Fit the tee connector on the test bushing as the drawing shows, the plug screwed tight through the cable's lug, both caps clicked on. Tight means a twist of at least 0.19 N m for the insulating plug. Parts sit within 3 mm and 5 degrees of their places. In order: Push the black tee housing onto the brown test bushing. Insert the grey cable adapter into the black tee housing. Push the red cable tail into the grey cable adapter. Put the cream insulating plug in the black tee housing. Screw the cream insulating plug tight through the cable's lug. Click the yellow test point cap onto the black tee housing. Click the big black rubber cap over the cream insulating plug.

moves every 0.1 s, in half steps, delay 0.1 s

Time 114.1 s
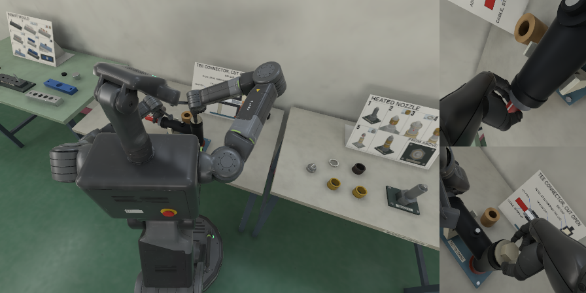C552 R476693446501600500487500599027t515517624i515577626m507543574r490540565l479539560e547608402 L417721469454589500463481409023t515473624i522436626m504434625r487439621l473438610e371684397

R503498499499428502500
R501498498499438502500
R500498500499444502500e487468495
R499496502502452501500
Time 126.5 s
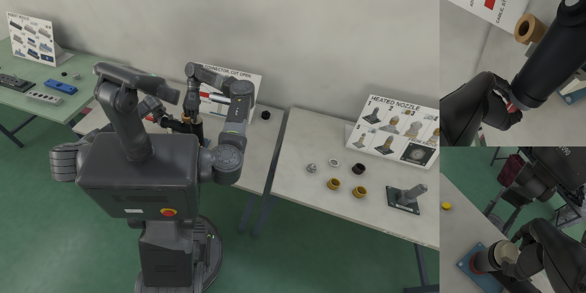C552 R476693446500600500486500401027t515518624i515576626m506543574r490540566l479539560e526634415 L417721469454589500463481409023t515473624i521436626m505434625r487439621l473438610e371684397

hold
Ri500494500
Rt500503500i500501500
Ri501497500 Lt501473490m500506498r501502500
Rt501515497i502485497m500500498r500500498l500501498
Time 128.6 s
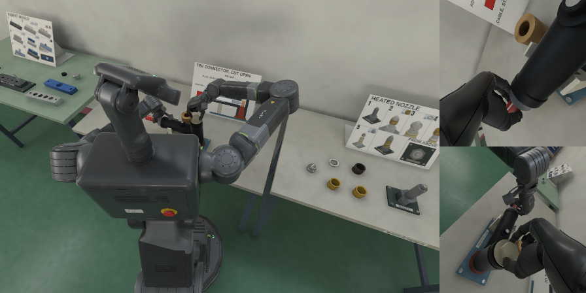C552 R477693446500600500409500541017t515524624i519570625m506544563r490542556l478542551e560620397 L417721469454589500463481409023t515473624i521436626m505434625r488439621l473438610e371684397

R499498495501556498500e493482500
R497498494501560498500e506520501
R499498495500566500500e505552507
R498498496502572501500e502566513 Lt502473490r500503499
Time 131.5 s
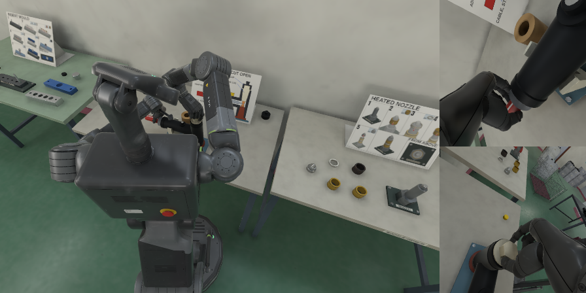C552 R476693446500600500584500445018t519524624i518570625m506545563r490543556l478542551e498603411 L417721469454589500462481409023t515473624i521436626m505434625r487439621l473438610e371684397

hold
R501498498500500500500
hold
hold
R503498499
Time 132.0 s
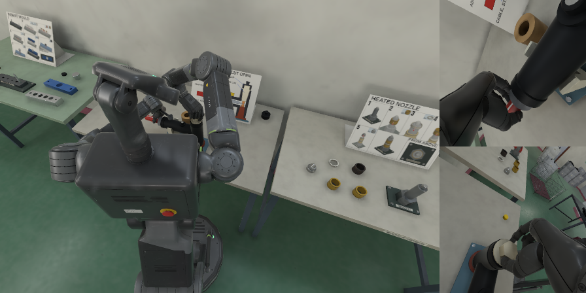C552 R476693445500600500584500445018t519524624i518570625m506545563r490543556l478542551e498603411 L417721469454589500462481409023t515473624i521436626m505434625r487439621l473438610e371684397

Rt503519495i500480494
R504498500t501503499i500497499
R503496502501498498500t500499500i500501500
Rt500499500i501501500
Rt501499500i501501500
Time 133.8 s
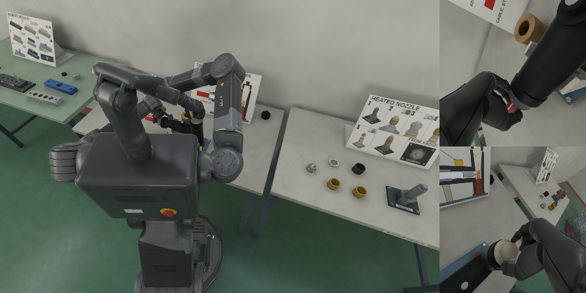C552 R476693446500600499599500516027t515517624i515576626m506543574r490541566l479539559e513608413 L417721469454589500462481409023t515473624i521436626m505434625r487439621l473438610e371684397

R501498498503398499500
R501496498502398501500
R501498498500398500500e577484471
R501498498500396500500
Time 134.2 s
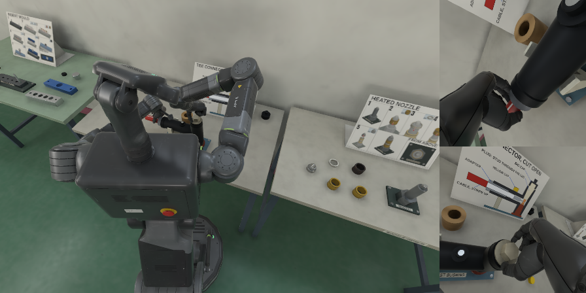C552 R476693446500600500560500580027t515517624i515576626m506543574r490540566l479539560e530609411 L417721469454589500462481409023t515473624i521436625m504434625r487439621l473438610e371684397

R501498498500396500500e586492460
R503498499502398501500
R503498499502402501500e568496459
R503498499499410502500
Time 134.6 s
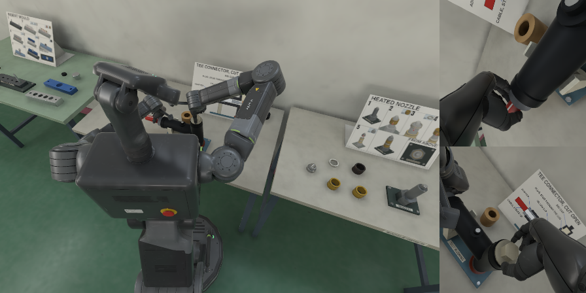C552 R476693446501600500488500599027t515517624i515576626m506543574r490540566l479539560e547608403 L417721469454589500462481409023t515473624i521436625m504434625r487439621l473438610e371684397

R501498498497418501500
R500496500499432502500e496464486
R499496502502450501500
R501496503502460501500e494488499
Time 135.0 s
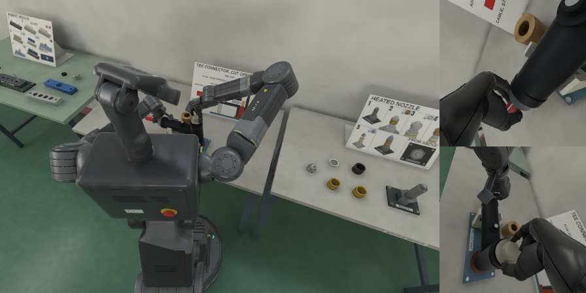C552 R477693445501600500434501575027t515517624i515576626m506543574r490540566l479539560e552603397 L417721469454589500462481409023t515473624i521436625m504434625r487439621l473438610e371684397

R500498500500462500500e521530500
R500498500500460500500
R501498498500452500500e546592501
R501498498500442500500e543614502
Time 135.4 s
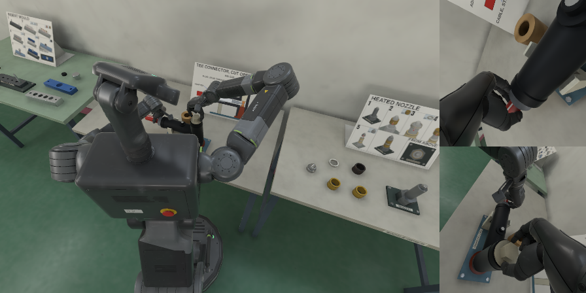C552 R476693446501600500415501553027t515517624i515576626m506543574r490540566l479539560e554607397 L417721469454589500462481409023t515473624i521436625m504434625r487439621l473438610e371684397

R502498497500434500500e520614509
R502498497500422500500
R501498498500408500500
R497498498500410500500
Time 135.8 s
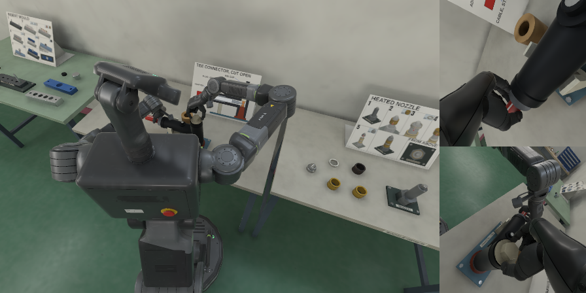C552 R477693446501600500400501507027t515517624i515576626m506543574r490540566l479539560e559628399 L417721469454589500463481409023t515473624i521436625m504434625r487439621l473438610e371684397

R497498498500424500500
R498498496500450500500
R499498497500478500500
hold
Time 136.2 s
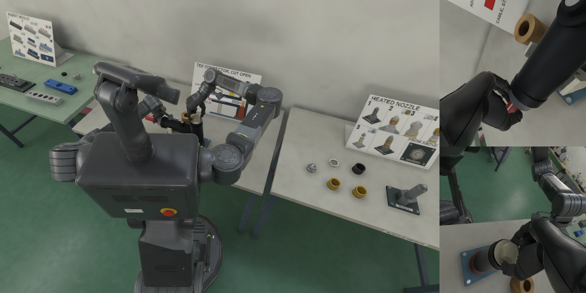C552 R476693446500600500411500455027t515517624i515576626m506544574r490540566l479539560e550634406 L417721469454589500462481409023t515473624i521436625m504434625r487439621l473438610e371684397

hold
hold
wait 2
R499500497
hold
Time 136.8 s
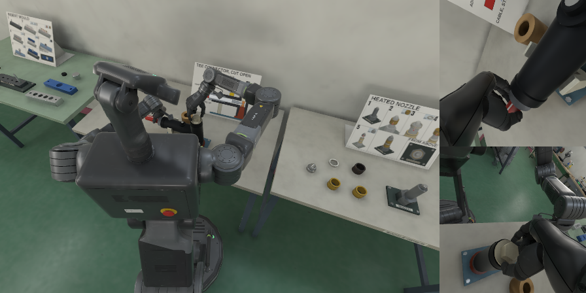C552 R477693446500600500412500453027t515517624i515576626m506543574r490540566l479539560e549635406 L417721469454589500462481409023t515473624i521436625m504434625r487439621l473438610e371684397

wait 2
Rt500505500i500495500
hold
Ri500495500
Rt500504500i500494500
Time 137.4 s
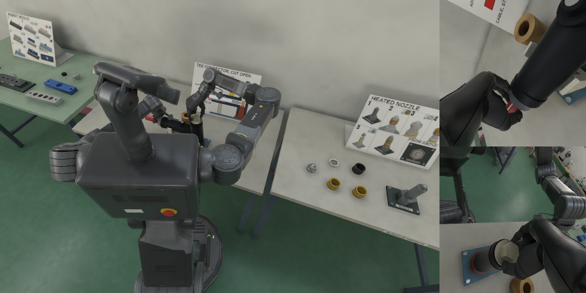C552 R476693446500600500412500453023t515520624i515573626m506543574r490540566l479539560e549635406 L417721469454589500462481409023t515473624i521436625m504434625r487439621l473438610e371684397

Ri500499500
Rt500510498i501489497m500500499r500500499l500500499
Rt501521494i503478493m500500497r500500497l501500497
Rt503530490i505469488
R500496500500510500500m500500497r500500497l501501497
R501496498500530500500t503529490i504469488m500500497r500500497l501501497
R502498497500558500500m500500497e540482475
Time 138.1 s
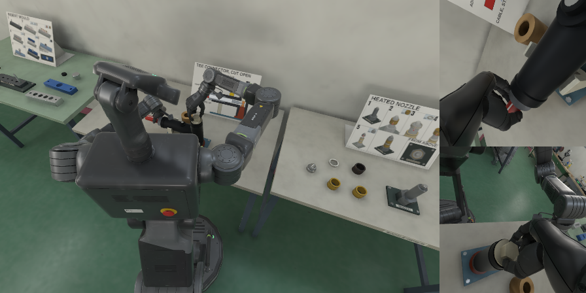C552 R476693446500600500410500456018t515524624i520570625m506544571r490540563l479539557e549635406 L417721469454589500462481409023t515473624i521436625m504434625r487439621l473438610e371684397

R501498494501584498500t505529490i495469488m500500497r500500497l500500498
R502496492500590500500t513528490i487473488m500500497r500500497l500500498
R501494494501580503500t518527490i486473487m500500497l500500498e530448471
R499496497502572501500t521528490m500500497r500501497l500501498
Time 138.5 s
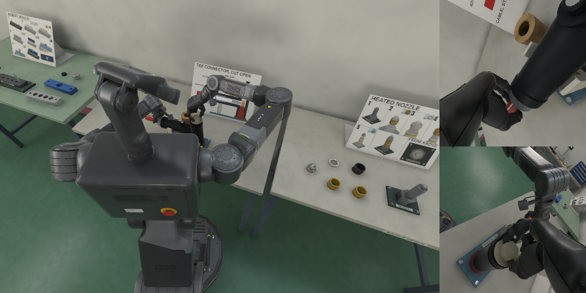C552 R476694446501600500400501507012t505527622i530565625m506544567r490540559l479540554e559630399 L417721469454589500462481409023t515473624i521436625m504434625r487439621l473438610e371684397

R502498501503566499500i499470488m500500497
R501498498500564500500
R500498493500560500500t505530489i502471489m500501498r500501499l500501499e499486497
R498498492500560500500e506528501
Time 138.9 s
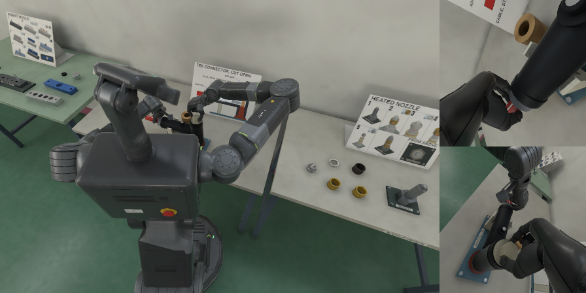C552 R477693447501600500416501553018t521524624i518569625m507544564r490541557l479541552e560617396 L417721469454589500462481409023t515473624i521436625m504434625r487439621l473438610e371684397

R497498494500570500500e505554507
R499498495502584501500t502529490r499502499
R498496496502594501500
R498496496502602501500t500529490
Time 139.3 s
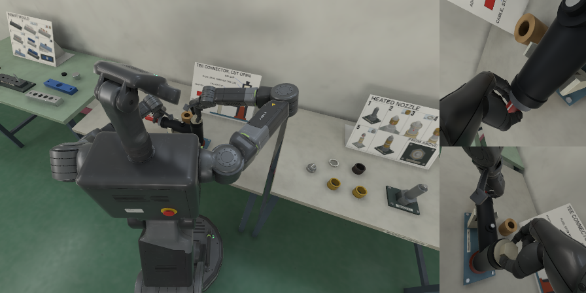C552 R477694446501600500452501588018t523524624i514569625m506545562r490542556l478542551e560625398 L417721469454589500463481409023t515473624i521436625m504434625r487439621l473438610e371684397

R497496498503604499500e426510552
R497496498501604498500t499529490
R497496498501606498500e409508549
R497496498501606498500e406506542
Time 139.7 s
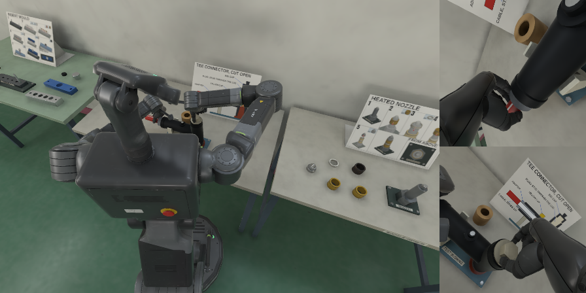C552 R477694446500600500524500597018t522524624i514569625m506545562r490543556l478542551e547627407 L417721469454589500463481409023t515473624i521436626m504434625r487439621l473438610e371684397

R497496498501604498500t499530490e404480534
R498498499501604498500e404454525
R498496499501604498500e414458517
R499496497498606499500e426482512
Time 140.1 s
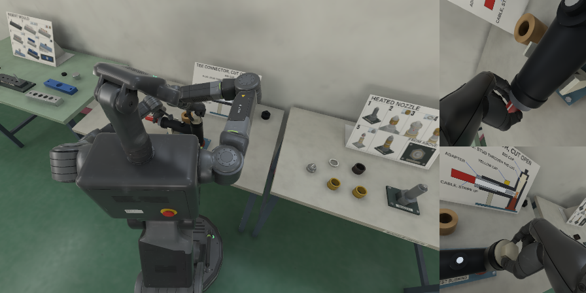C552 R476694446500600500584500554018t518524624i515569625m506545562r490543556l478542551e528624414 L417721469454589500462481409023t515473624i521436625m504434625r487439621l473438610e371684397

R500496496498592499500e440486507
R500496496501568498500e454482503
R499496497501554498500
R499498495498548499500e458468496
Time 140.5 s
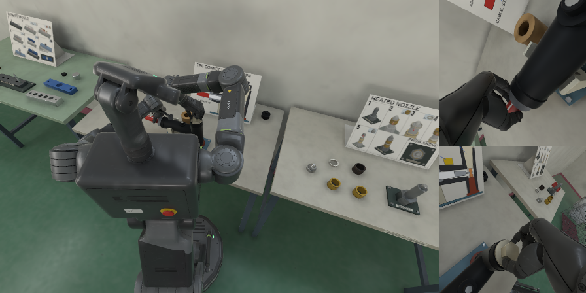C552 R476694446500600501600500492018t516524624i515570625m506545562r490543556l478542551e516619416 L417721469454589500462481409023t515473624i521436625m504434625r487439621l473438610e371684397

R499498495497546501500e428422484
R500496496500552500500e408410475
R499496497502550501500e419442476
R499496497502530501500
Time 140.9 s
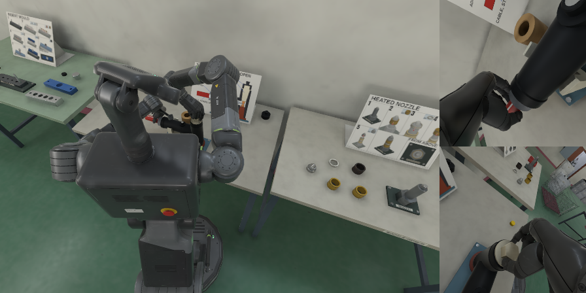C552 R477694446501600500590499457018t517524624i515570625m506545562r490543556l478542551e503607413 L417721469454589500462481409023t515473624i521436625m504434625r487439621l473438610e371684397

hold
R499496497
R499496497
Rt502520495i503479494
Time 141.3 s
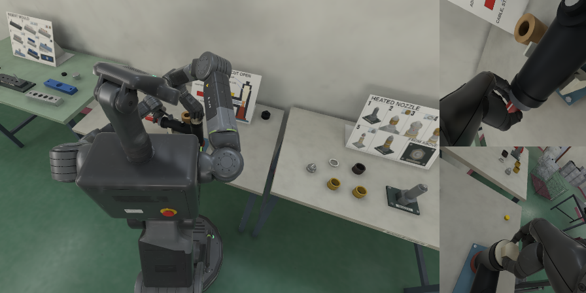C552 R477694446501600501584500445018t516524624i515570625m506545562r490543556l478542551e498604411 L417721469454589500462481409023t515473624i521436625m504434625r487439621l473438610e371684397

Rt500505499i500495499
Rt500499500i500501500
Rt500499500i500501500
Rt500498500i500501500
Rt500497500i500501500
Rt500494500i500504500m500499503r500499502l500499501
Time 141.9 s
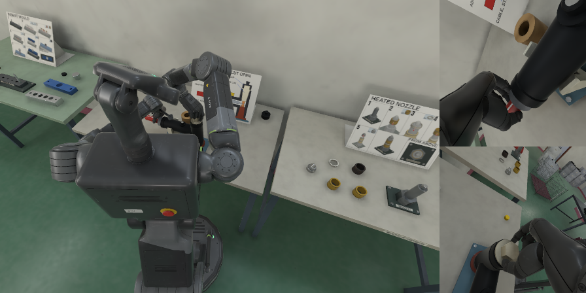C552 R476693446500600501584500446022t516522624i515573626m506545562r490543556l478542551e498604411 L417721469454589500462481409023t515473624i521436625m504434625r487439621l473438610e371684397

Rt499496500i500504499m500499507r501496504l501497503
Rm500498507r500499505l501498505
Ri500500499m500499507r500499503
Ri500499500m500500505r500501505l500500502
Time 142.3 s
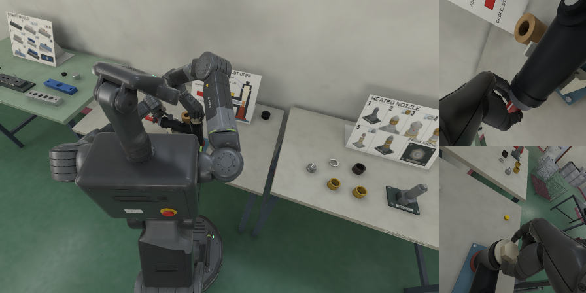C552 R476693446500600501584500446027t516518624i515577625m506543568r490540559l479539554e498604411 L417721469454589500462481409023t515473624i521436625m504434625r487439621l473438610e371684397

Rm500501504l500500502
R502500497500494500500
R502500497500472500500r500500502l500500502e508500502
R502498497498446499500e526502503
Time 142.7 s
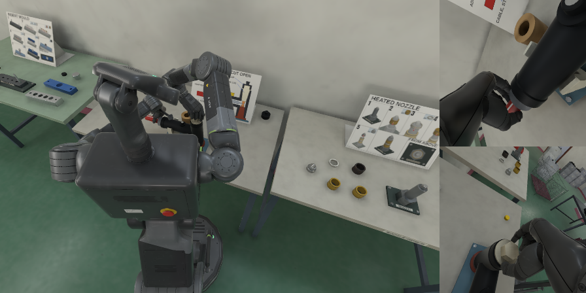C552 R476694446501600501585500447027t515517624i515576625m506543574r490541564l478539557e498604411 L417721469454589500462481409023t515473624i521436625m504434625r487439621l473438610e371684397

R504498498498418499500r500499501l500500502e551512509
R504500498500398500500r500499501e573520510
R501498498502392501500e589534510
R500496500502390501500l501500501e599540504
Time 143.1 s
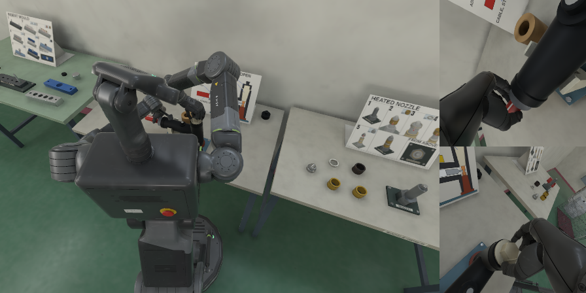C552 R476694446501600499600499500027t515517624i515576625m506544574r490541566l478539559e508605413 L417721469454589500462481409023t515473624i521436625m504434625r487439621l473438610e371684397

R502498501502390501500e589524494
R503498499502388501500
R501496498500388500500
R499496497501388498500e586486467
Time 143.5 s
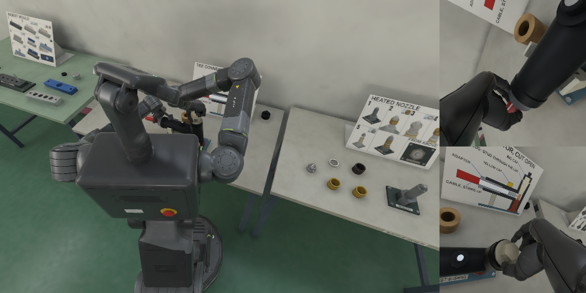C552 R476694446500600500568500573027t515517624i515576625m506544574r490540566l479539560e527610411 L417721469454589500462481409023t515473624i521436625m504434625r487439621l473438610e371684397

R501498498502388501500e589488459
R501498498500390500500
R503498499500394500500e573496457
R503498499499402502500
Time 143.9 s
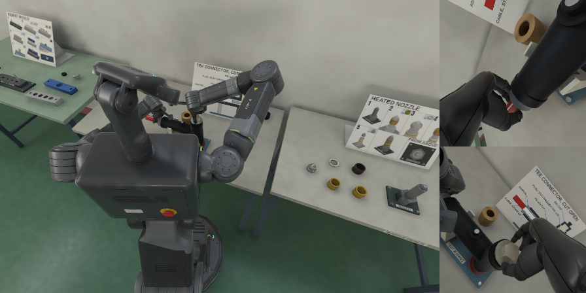C552 R476694446501600500493500600027t515517624i515576625m506544574r490540566l479539560e545608403 L417721469454589500462481409023t515473624i521436625m504434625r487439621l473438610e371684397

R503498499499426502500e526482476
R502498501501448503500
R500498500499458502500 Lt502472490i500518493m499505498
R500498500500462500500
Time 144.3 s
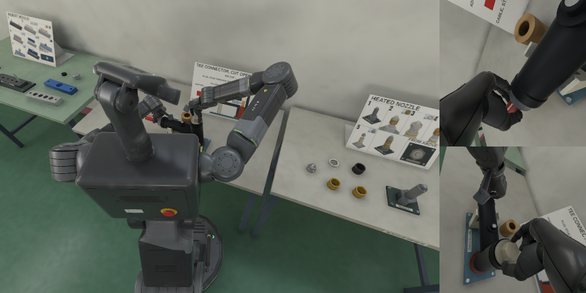C552 R476694446501600500440500580027t515517624i515576625m506544574r490540566l479539560e552605398 L417721469454589500462481409023t515473624i521436625m504434625r487439621l473438610e371684397

R499496502502462501500e489484498
R500498500500460500500e512518500
R500498500500458500500e539562500
R502498497500454500500e548590500
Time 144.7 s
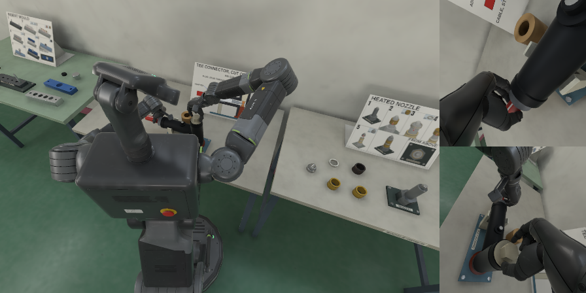C552 R476694446501600500420500560027t515517624i515576625m506544574r490540566l479539560e551603397 L417721469454589500462481409023t515473624i523436625m503434625r487439621l473438610e371684397

R502498497500452500500e538594502
R502498497500452500500e523586504
R499498497500440500500e508590509
R499498497500420500500e485596521 Le500500500
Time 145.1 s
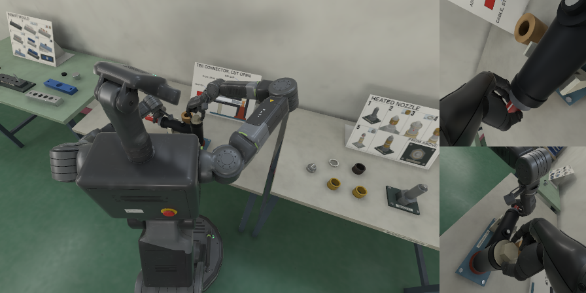C552 R476694446501600500404501529027t515517624i515576625m506544574r490540566l479539560e559621398 L417721469454589500463481409023t515473624i523436625m503434625r487439621l473438610e371684397

R499500497500410500500
R499498497502418501500
R497496498502442501500
R499496497500470500500
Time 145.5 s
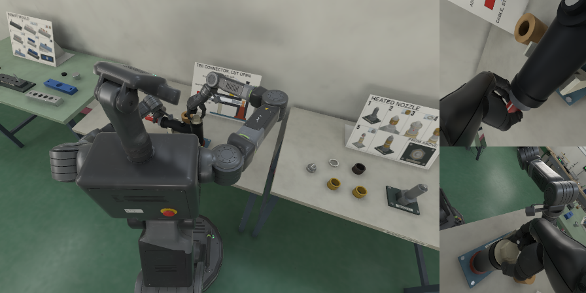C552 R477694446500600500404500472027t515517624i515576625m506544574r490540566l479539560e554635403 L417721469454589500463481409023t515473624i523436625m503434625r487439621l473438610e371684397

R499498497
hold
hold
Rt500504500i500497500
Rt500505500i500496500
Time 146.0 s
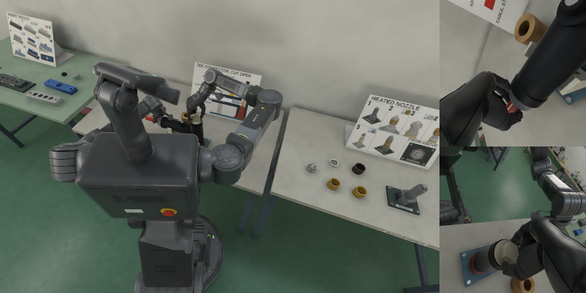C552 R476694446500600500409500459027t515517624i515576625m506544574r490540566l479539560e551636405 L417721469454589500463481409023t515473624i523436625m503434625r487439621l473438610e371684397

hold
Rt500504500i500497500
Ri500496500
Rt500498500
Rt500508499i501493499r500500499l500500499
Rt501520495i502482495m500500497r500500497l500500497
Rt502531490i504472490
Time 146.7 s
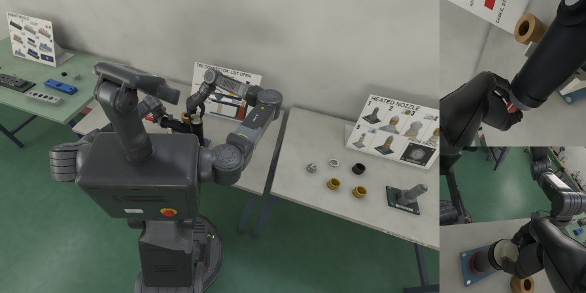C552 R476693446500600500409500459020t515522624i515571625m507544574r490540566l479539559e551636405 L417721469454589500462481409023t515473624i523436625m503434625r487439621l473438610e371684397

Ri504472490m500500497r500500497l501500497
R499498497500508500500t503530490i504471490m500500497r500500497l501501498
R499498497500528500500m500500497l501501498
R501498498501554498500m500500497r500500497l500500498e538484474
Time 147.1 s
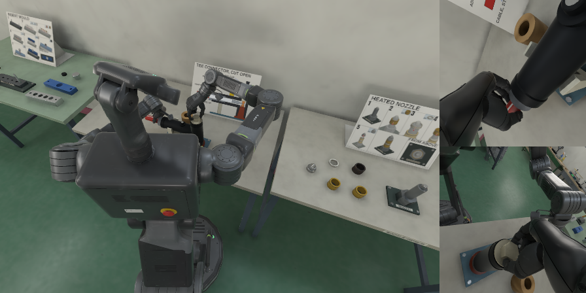C552 R476694446500600500407500464018t515524624i515570625m507544570r490540562l479540556e551636405 L417721469454589500462481409023t515473624i523436625m503434625r487439621l473438610e371684397

R501498498503580499500m500500497r500500497l500500498
R501498498502592501500e544452463
R501498498501584503500m500500497r500501497l500501498 Lt500472490i498518493m501505499r500503499
R501498498500570500500
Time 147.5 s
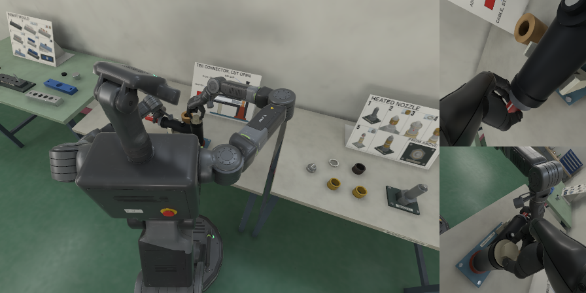C552 R476694446501600501402501520017t515524624i514570625m507544566r491540559l479540553e560630398 L417721469454589500463481409023t515473624i523436625m503434625r487439621l473438610e371684397

R501498498500564500500
R499498497500564500500m500501498r499501499l500501499e500472496
R499498497500564500500e500498500
R499498497500564500500
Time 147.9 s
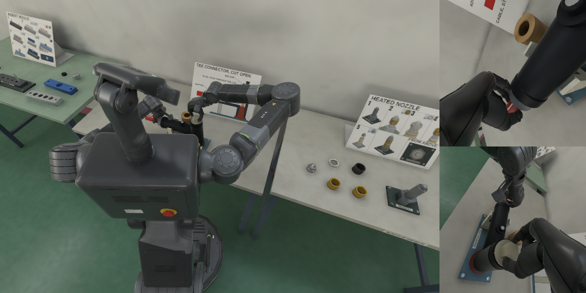C552 R476694446501600500422501562018t515524624i514570625m507544564r490541557l478541552e561622396 L417721469454589500462481409023t515473624i522436625m504434625r487439621l473438610e371684397

R501498498500570500500r500502499
R499498497502582501500
R499498497502594501500e459508534
R500498500502602501500
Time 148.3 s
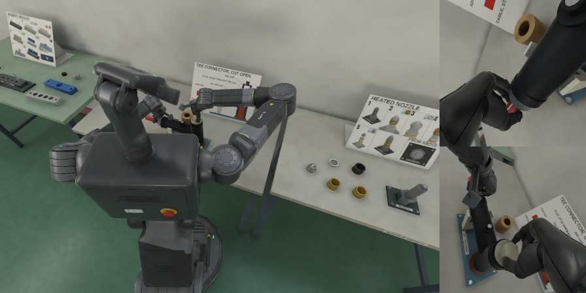C552 R476694446500600500466500594018t515524624i514570625m507545563r490543556l478542551e559625398 L417721469454589500462481409023t515473624i522436625m504434625r487439621l473438610e371684397

R500498500500604500500e421506552
R498498499500590500500
R498498499501570498500
R501498498501554498500e449502524
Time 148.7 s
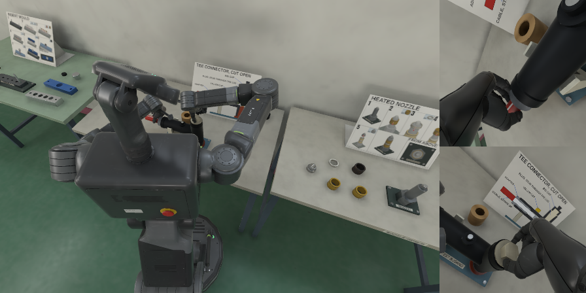C552 R476694446500600501532499595018t514524624i514570625m507545563r490543556l478542551e546626407 L417721469454589500462481409023t515473624i522436625m504434625r487439621l473438610e371684397

R501498498500544500500
R501498498498540499500
R501498498498538499500
R501498498500538500500
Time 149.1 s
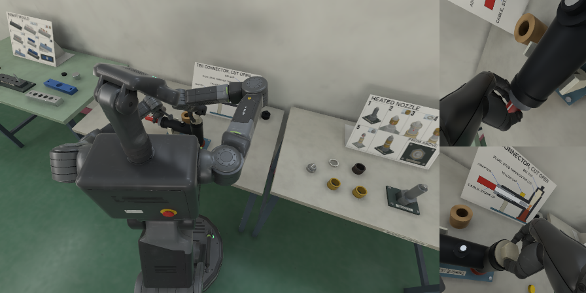C552 R476694446500600501561499579018t512524624i514570625m507545563r490543556l478542551e537627411 L417721469454589500462481409023t515473624i522436625m504434625r487439621l473438610e371685397

R502498497500538500500e466492510
R502498497500538500500t509530490e464478509
R502498497500540500500e463476508
R502496497500540500500t512530490e465482508
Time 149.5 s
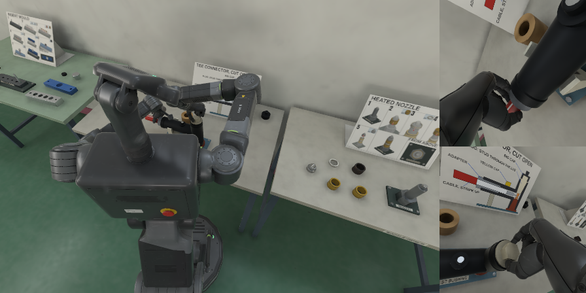C552 R476694446500600501580499560018t509524624i515570625m507545563r490543556l478542551e531626414 L417721469454589500462481409023t515473624i522436625m504434625r487439621l473438610e371684397

R502496497498538499500e469480505
R502498497498528499500
R500496496500520500500t514531490e483488502
R501496494500516500500
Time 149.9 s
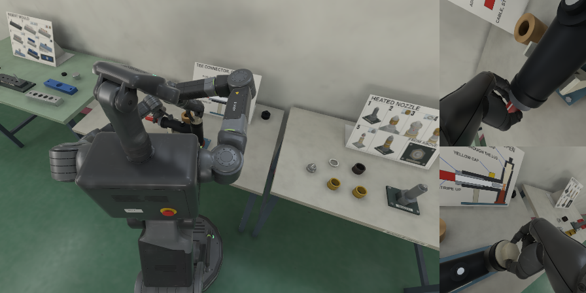C552 R476694446501600500591499541017t508524624i515570625m507545563r490543556l478542551e525622415 L417721469454589500462481409023t515473624i522436625m504434625r487439621l473438610e371684397

R500498496500514500500e487494502
R500498496500514500500t515531489i504472490
R500496496500514500500e488490500
Rt517531489
